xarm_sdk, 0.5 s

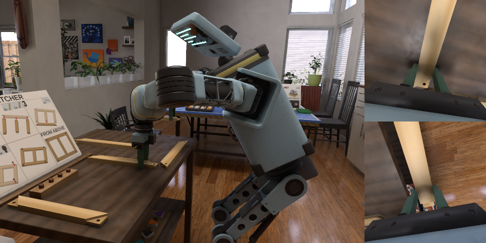R 399 -290 904, 1 0 -100, -14 -99 0, 37. L 428 255 838, 1 0 -100, -13 -99 0, 37. Base. Camera 192 1168 1201, 10 -97 -21, -99 -11 3
right.set_servo_cartesian([399.4, -289.8, 903.8, 179.8, -0.5, -8.0])
right.set_gripper_position(287)
left.set_servo_cartesian([428.3, 255.2, 837.9, -180.0, -0.8, -7.3])
left.set_gripper_position(288)
base.move(0.0, 0.0, 0.0)

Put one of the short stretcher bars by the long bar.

right.set_servo_cartesian([399.3, -289.8, 904.0, 179.8, -0.6, -8.0])
right.set_gripper_position(3)
left.set_servo_cartesian([402.8, 257.2, 835.5, -179.8, -0.8, -7.4])
left.set_gripper_position(211)
